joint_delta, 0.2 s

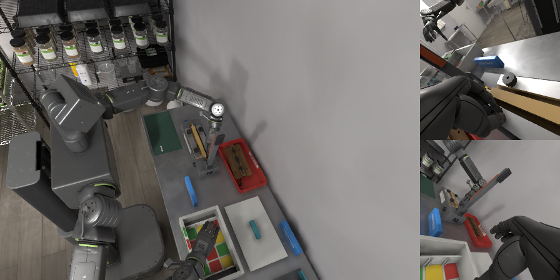R joints 118 118 -118 126 125 -47 -54, 366 -340 1041, 31 33 -89, 61 65 45, 81, tips 13 -11 103, 18 89 104, 3 89 105, -11 90 102, -24 88 86. L joints 85 23 -101 58 131 -78 -96, 552 89 933, 0 0 -100, 53 85 0, 13, tips 22 -28 103, 19 -56 105, 5 -52 104, -8 -36 47, -18 -35 43. Torso joints 747. Base. Camera 232 -575 1978, 26 54 -80, 93 -35 7

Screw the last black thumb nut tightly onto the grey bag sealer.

R500501501501500500500500t500500500i500500500m500500500r500500500l500500500 L502501498504498498500487t498496499i500502499m500502499r500500500l500500500 B500500500
